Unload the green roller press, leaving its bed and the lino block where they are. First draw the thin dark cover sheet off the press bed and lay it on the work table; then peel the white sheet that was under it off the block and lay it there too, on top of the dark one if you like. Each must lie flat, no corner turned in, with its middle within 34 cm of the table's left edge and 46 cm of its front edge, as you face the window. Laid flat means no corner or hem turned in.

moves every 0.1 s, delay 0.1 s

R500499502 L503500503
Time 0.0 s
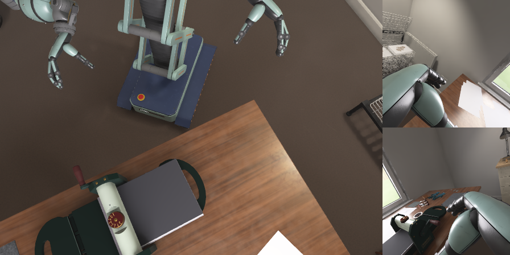C572 R407714362550557435428486432096t515488623i521606624m504606625r487607622e335718452 L545666357476555420403489522096t515512623i521394624m504394625r487393622e594670448

Lm500502500
Li498500500m500519499r500511501
R501499501 Li496500500m500544485r500542494
Li495500500m502554462r502563467
Lm502539457r503549448
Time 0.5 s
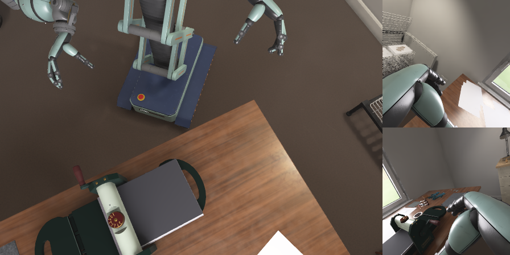C572 R407714362550557435428486432096t515488623i521606624m504606625r487607622e335718452 L545665357476555420403489522079t515512623i517394624m504441607r488440612e594670448

Li498500500m502516471r502521457
Lr501502478
Lm500501494
Li500501500m500500495r500499497
L504503502498502502500t500497501i500504501e499500498
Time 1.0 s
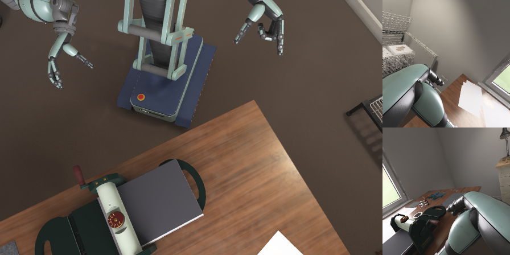C572 R407714362550557435428486432096t515488623i521606624m504606625r487607622e335718452 L545665357476555420403489522071t515512623i515395624m506457576r490460567e594670448

L503506500496504504500t500493502i500506502r500500499e503513496
L502508499495507505500t500486503i500512503m500500497r500500497e504518498
L499513494494508505500t500499500i500501500m501500500r500501500
L495520488493509506500t500503499m500500501r500500501
L489529481493509506500
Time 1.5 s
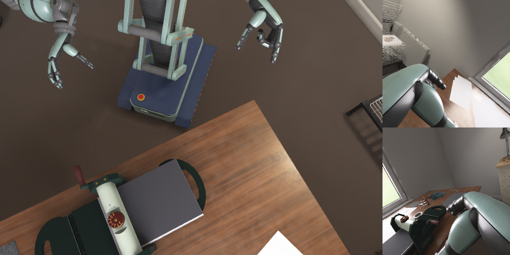C572 R407714362550557435428486432096t515488623i521606624m504606625r487607622e335718452 L543671353462545419408483535061t515506625i515401626m507457574r490460566e596676454

L485535475494508506500
L483539470496507507500i500499500
L481540468498506509500
L479539468500505511500
L478537468501504511500
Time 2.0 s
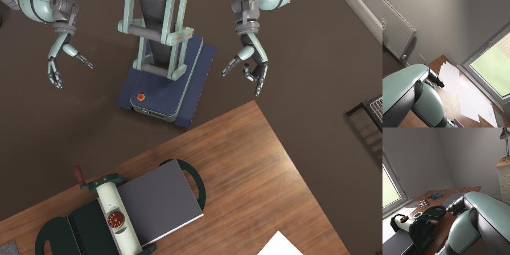C572 R407714361550557435428486432096t515488623i521606624m504606625r487607622e335718452 L533690338447534422416473546065t515508624i515399625m506457574r490460566e596681447

L477536468502503511500
L476535467503501512500
L475533467505500512500
L474531466506499512500
L473529466507498511500
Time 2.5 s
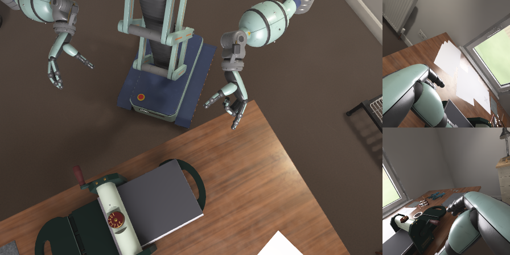C572 R407714362550557435428486432096t515488623i521606624m504606625r487607622e335718452 L520708320439527426425452545065t515508624i515399625m506456574r490460566e589698425

L471528466507497511500
L470524466507497511500
L469524465508496512500
L468521465509495511500
L466520464509494511500
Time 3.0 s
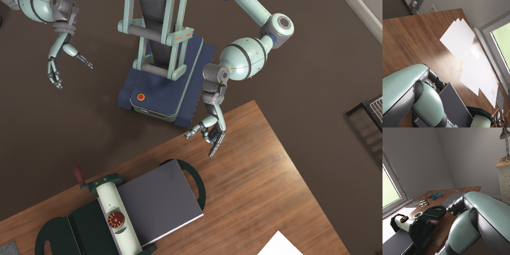C572 R407714362550557435428486432096t515488623i521606624m504606625r487607622e335718452 L504721301438525426434432532065t515508624i515399625m506456574r490460566e570716404

L465519464508493510500
L466519465508492510500e440511465
L466519466508492509500e435510469
L467521467507492509500e431510473
L467525469507492508500
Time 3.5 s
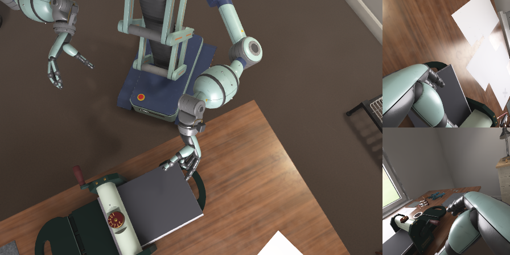C572 R407714362550557435428486432096t515488623i521606624m504606625r487607622e335718452 L486732281443526422444418513065t515508624i515399625m506456574r490460566e543723389

L468527471506492507500
L471527476505493506500
L475526481505493506500
L481522487504494505500
L486517492502496503500
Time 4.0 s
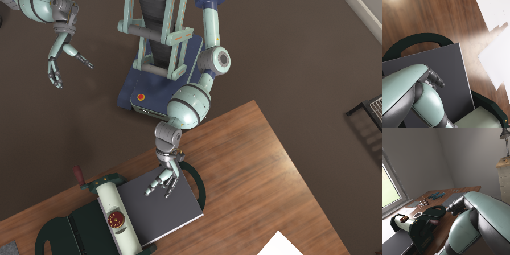C572 R407714361550557435428486432096t515488623i521606624m504606625r487607622e335718452 L471747268449529419453412498065t515508624i515399625m506456574r490460566e518722383

L492513496
L495507500
L498504502
hold
hold
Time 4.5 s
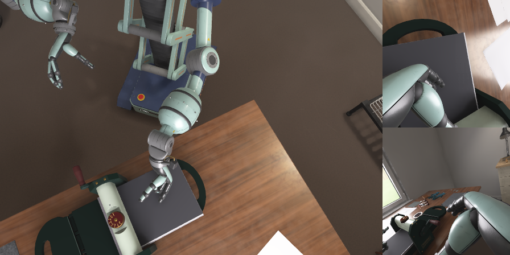C572 R407714362550557435428486432096t515488623i521606624m504606625r487607622e335718452 L467752266450529418454411497065t515508624i515399625m506456574r490460566e511720382

hold
L502498505
hold
hold
L502500506
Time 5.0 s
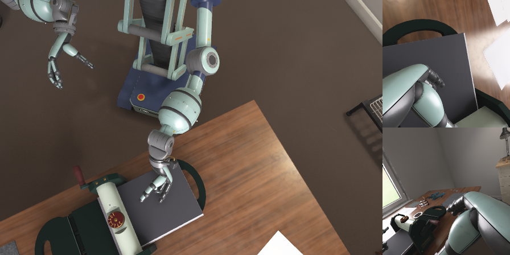C572 R407714362550557435428486432096t515488623i521606624m504606625r487607622e335718452 L467752266450529418454411497065t515508624i515399625m506456574r490460566e512721382

L503502507
L504503508
L504503506
L502503505
L501504504
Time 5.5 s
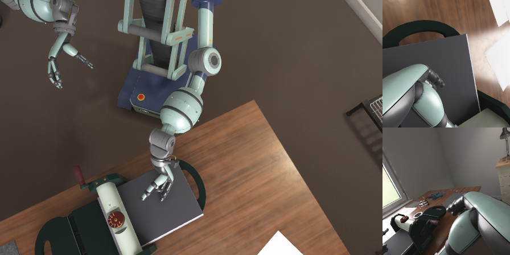C572 R407714362550557435428486432096t515488623i521606624m504606625r487607622e335718452 L468754267450529418454411497065t515508624i515399625m506456574r490460566e513723383

L501505504
L502505504
L501498504
hold
hold
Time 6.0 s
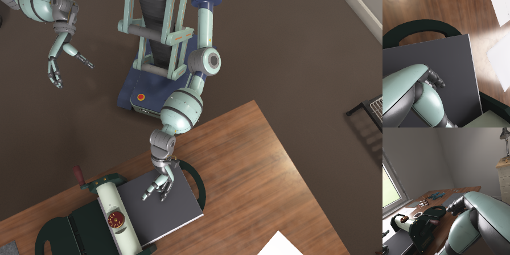C572 R407714362550557435428486432096t515488623i521606624m504606625r487607622e335718452 L468755267450529418454411497064t515508624i515399625m506456574r490460566e513723383

hold
hold
hold
hold
L501501504
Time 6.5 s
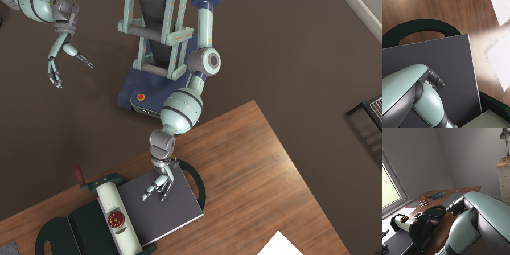C572 R407714362550557435428486432096t515488623i521606624m504606625r487607622e335718452 L468755267450529418454411497065t515508624i515399625m506456574r490460566e513723383

L501504504
hold
L501502504500500501500i499497499
hold
Li499495498
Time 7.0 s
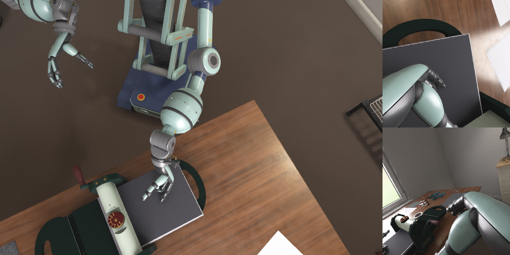C572 R407714362550557435428486432096t515488623i521606624m504606625r487607622e335718452 L469756267450528418454411498063t515508624i516402626m506456574r490460566e513724383

L501501504i499494498
L503501506
L508500508i498493498
L518500511
L527501515
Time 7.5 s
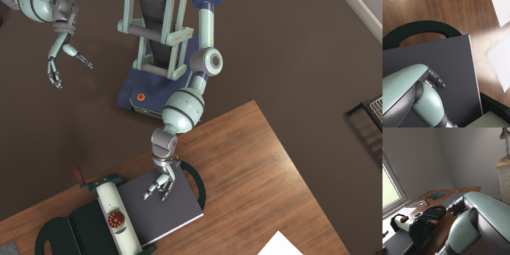C572 R407714362550557435428486432096t515488623i521606624m504606625r487607622e335718452 L471755269450528418454411498064t515508624i515401625m506456574r490460566e517726384

R501499502 L534502518i499493497e520514508
L536501519e517518511
L536501519e512520512
L535500518t500497500i501501501e509519512
L536494518502500499500t500494500i501507501e512510508
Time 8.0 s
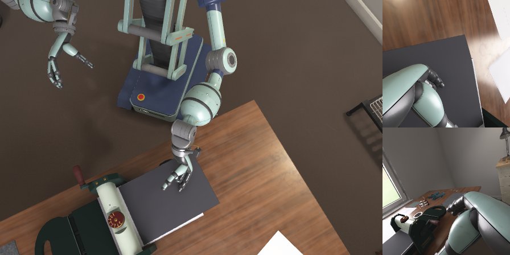C572 R407714362550557435428486432096t515488623i521606624m504606625r487607622e335718452 L488755277450528418454411498063t515507624i514401625m506456574r490460566e531737392

L539487518504500499500t500491500i501511501
L542487518507501499500t500490500i500512500
L544496520510501499500t500490500i500511500
L544506520511501498500t500489500i500510500
L543512519512502498500t500489500i500510500
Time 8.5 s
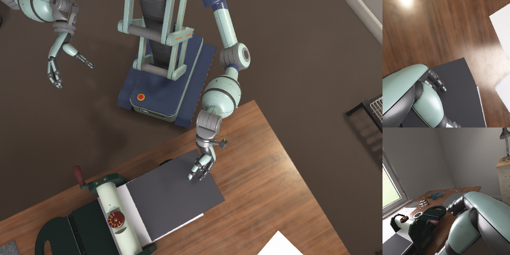C572 R407714362550557435428486432096t515488623i521606624m504606625r487607622e335718452 L509754287450540423452413486039t515492624i515418626m506456574r490460566e545737397

L538515516511502498500t500489500i500505500
L530516514510501498500t500492500i500505500
L521513510508501499500t500498500i500506499r500500499
L513509507505500499500t501489498i502517497m500500497r500500497
L506505504t499500500i500501500m501500500r500501500
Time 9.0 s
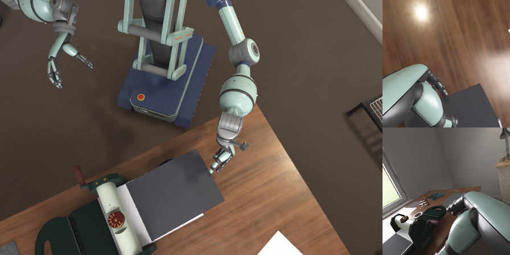C572 R407714362550557435428486432096t515488623i521606624m504606625r487607622e335718452 L523761292449553432450418474020t516479624i516431624m506457573r490460565e551735399

L502502503t500496500i500501500m500500501r500500501
L501499502500500500500t500503501i499492501
Lt500502500
L500499502
L500503502
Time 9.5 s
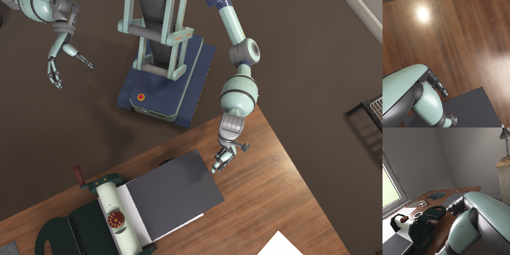C572 R407714362550557435428486432096t515488623i521606624m504606625r487607622e335718452 L524762293450553432449418474022t515479624i515427625m506457574r490460566e551735399

L499508503
L498516503e491501496
L497521503
L495523502
L490522500
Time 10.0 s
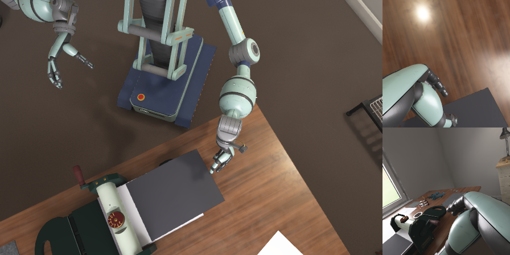C572 R407714362550557435428486432096t515488623i521606624m504606625r487607622e335718452 L522771293450553432449418474023t515480624i515427625m506457574r490460566e551738400

L483514496
L479504493t500498500i500501500
L481494493t500495500i500504500
L487488496
L494485499t500496500i500504500
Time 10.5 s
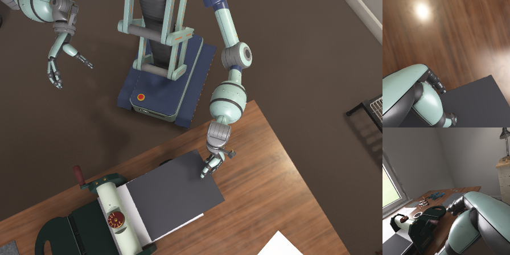C572 R407714362550557435428486432096t515488623i521606624m504606625r487607622e335718452 L513773289450553432449418474018t515476624i515429625m506457574r490460566e544738397

L498484501t500497500i500504500
L501484502t500497500i500504500
L501484502t500497500i500504500
L500485502t500497500i500504500
L500486502t500497500i500504500
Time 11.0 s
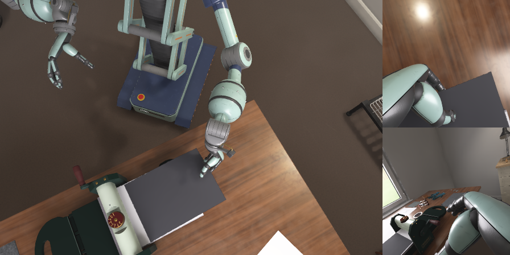C572 R407714362550557435428486432096t515488623i521606624m504606625r487607622e335718452 L513765289450553432449418474010t515472624i516435625m506457574r490460566e544735395

L501488502t500496500i500504500
L501488502i500504500
L500490502500501500500t499497500i500505500
L500492502t499497500i500505500
L501495502t500496500i501505500
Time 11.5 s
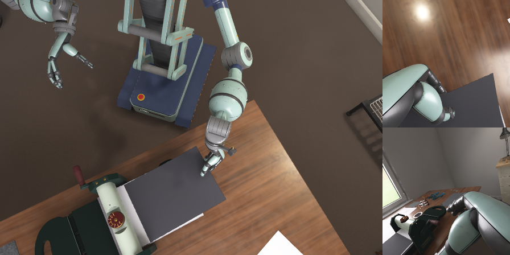C572 R407714362550557435428486432096t515488623i521606624m504606625r487607622e335718452 L513760289449553432449418474002t515467624i516442626m506457574r490460566e544734394

L501497502t500496500i500505500
Lt500496500i500505500
Lt500496500i501505499
L500499502t500496500i501506499
Lt500496500
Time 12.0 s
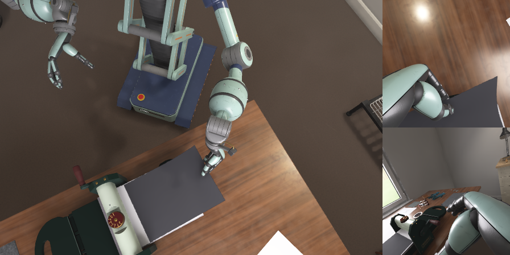C572 R407714362550557435428486432096t515488623i521606624m504606625r487607622e335718452 L513759289449553432449418474000t515462625i517447626m506457574r490460566e544733394

Lt500495500
Lt500493499i501505498
L501498503t500492499
L501498504t500495498
Lt501491497i502510497m500500498r500500498
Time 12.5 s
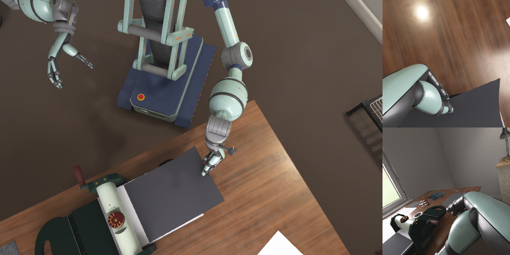C572 R407714362550557435428486432096t515488623i521606624m504606625r487607622e335718452 L513759289449553432449418474000t515459625i517446626m506457574r490460566e544733394

Lt501487495i502515495m500500497r500500497
Lm500500497r500500497
Li502514495m500500497r500500497
Lm500500497r500500497
Lt501484494m500500497r500500497
